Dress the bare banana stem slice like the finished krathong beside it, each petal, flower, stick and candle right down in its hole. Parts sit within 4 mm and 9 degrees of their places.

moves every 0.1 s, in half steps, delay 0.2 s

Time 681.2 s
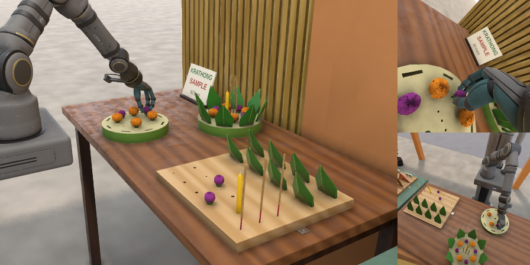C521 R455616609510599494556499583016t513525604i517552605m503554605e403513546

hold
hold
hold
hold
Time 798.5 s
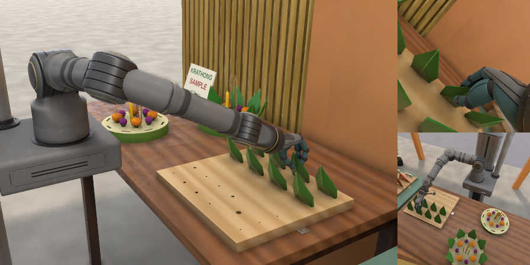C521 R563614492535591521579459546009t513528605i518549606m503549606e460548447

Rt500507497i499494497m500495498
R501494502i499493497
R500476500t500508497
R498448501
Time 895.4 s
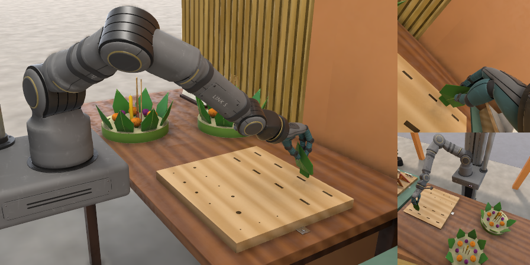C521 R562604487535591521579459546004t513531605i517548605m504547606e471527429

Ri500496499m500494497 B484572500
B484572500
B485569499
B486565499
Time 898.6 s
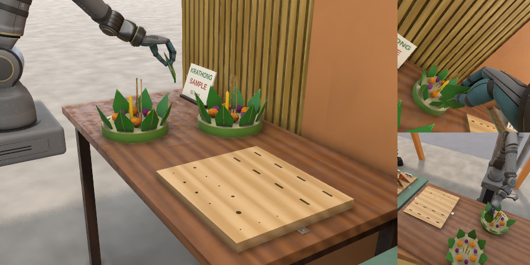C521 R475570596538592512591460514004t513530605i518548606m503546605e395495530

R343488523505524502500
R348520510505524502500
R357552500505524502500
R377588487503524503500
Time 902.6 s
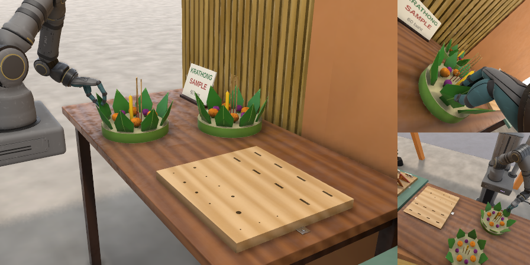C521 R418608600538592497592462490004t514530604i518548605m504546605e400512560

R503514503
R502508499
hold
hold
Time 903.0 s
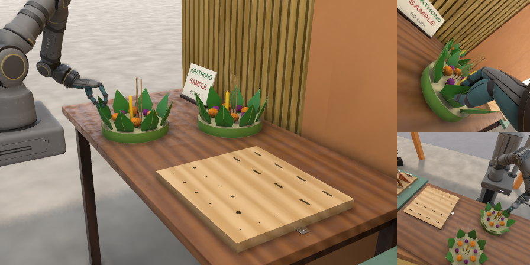C521 R419610602538592491592462492004t514530604i518548605m504547605e401515563

hold
Rt500503499i500498499m500498499
Rt500501500i500500501m500499500
Rt500499500i500501500m500501500
Rt500498500i500502500m500502500
Rt500498500i500503500m500503500
Rt500497500i500504500m500503500
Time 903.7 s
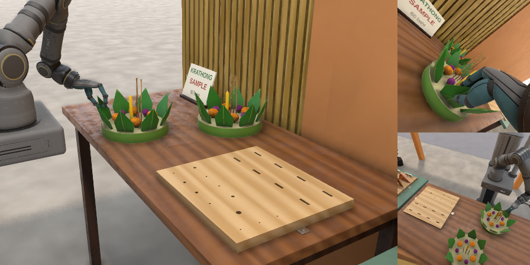C521 R419611602538592491592462492007t514529605i518549605m504547605e401516563

Rt500492500i500509500m500510500
Rt500487500i500513500m500515500
Rt499483500i500517500m500515500
Rt499481500i499518500m500517500
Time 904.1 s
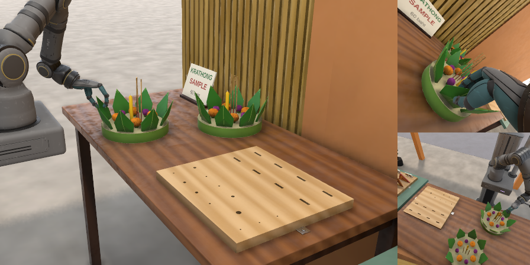C521 R419611602538592491592462492018t513524605i518555605m504554605e401516563

Rm500514500
Rt500492500
Ri500502500
hold
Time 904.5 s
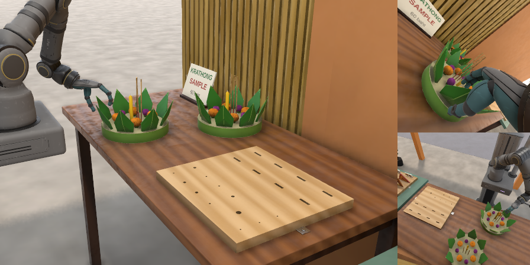C521 R419611602538592491592462492054t512506605i518573606m504571606e401516563

R497492499
R492478501
R484458503
R477440503
R477426503
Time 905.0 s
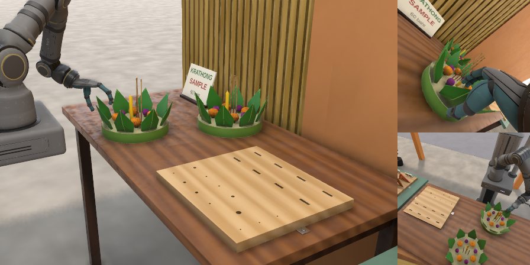C521 R418609602538592491592462492060t513503605i518575605m504576605e401515563

R484414503
R494404500
R500400500
R502402499
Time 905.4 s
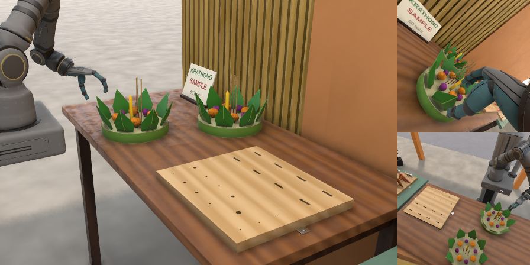C521 R414598603538592491592462492060t513503605i518575605m504576605e397508557

R502410499
R502420499
R502434499
R502454499
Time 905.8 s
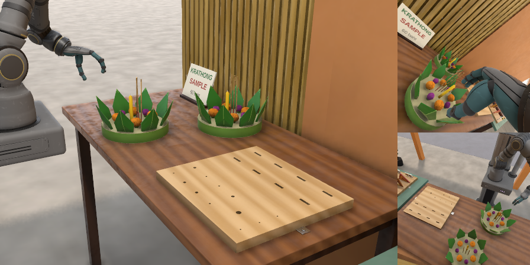C521 R414581603538592491592462492060t513503605i518575605m504576605e392500547

R502476499
hold
hold
hold
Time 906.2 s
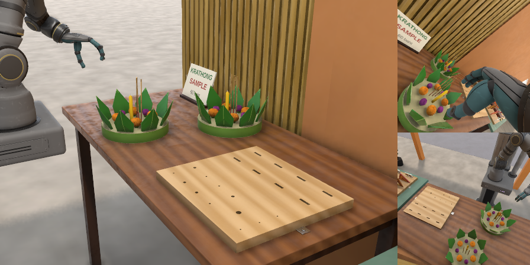C521 R414572603538592491592462492060t513503605i518575605m504576605e388497541

hold
hold
hold
hold
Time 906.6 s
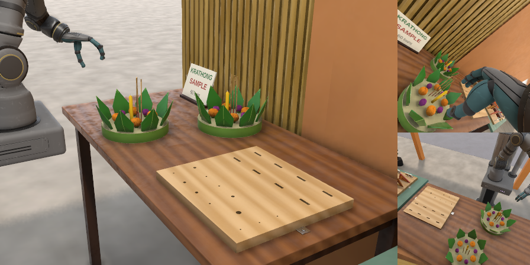C521 R414572603538592491592462492060t513503605i518575605m504576605e388497541

hold
hold
hold
hold
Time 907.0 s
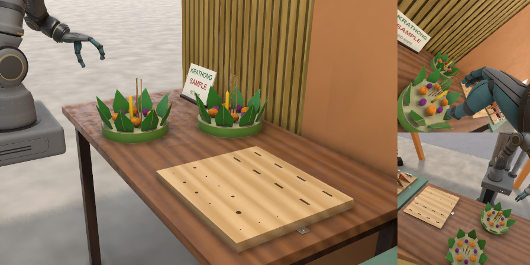C521 R414572603538592491592462492060t513503605i518575605m504576605e388497542

done
